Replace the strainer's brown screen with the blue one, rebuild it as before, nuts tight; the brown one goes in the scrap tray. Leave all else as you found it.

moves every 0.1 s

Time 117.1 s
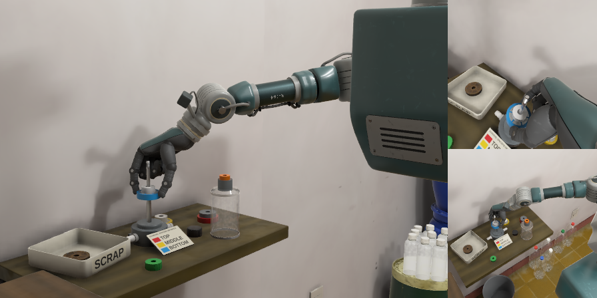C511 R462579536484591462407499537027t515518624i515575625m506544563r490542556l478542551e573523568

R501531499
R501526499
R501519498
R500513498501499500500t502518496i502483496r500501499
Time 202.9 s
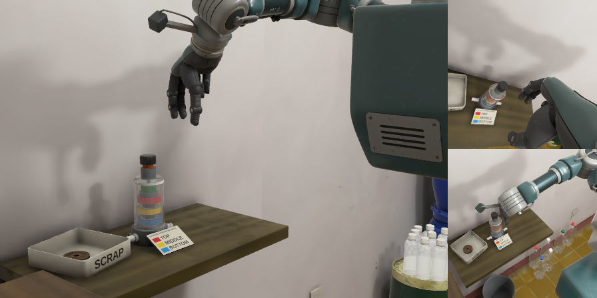C511 R483537518498600503455496589060t514509624i524584625m506584626r490541566l479539559e553483554

hold
hold
hold
hold
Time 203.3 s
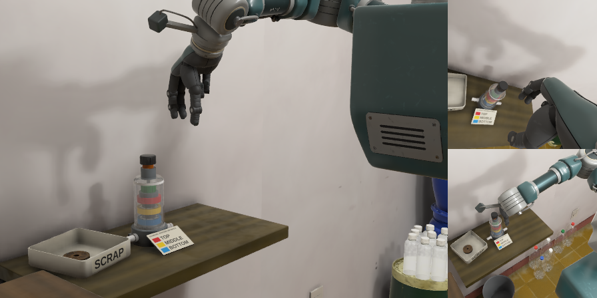C511 R483537518498600503455496589060t514509624i524584625m506584626r490541566l479539559e553483554

done
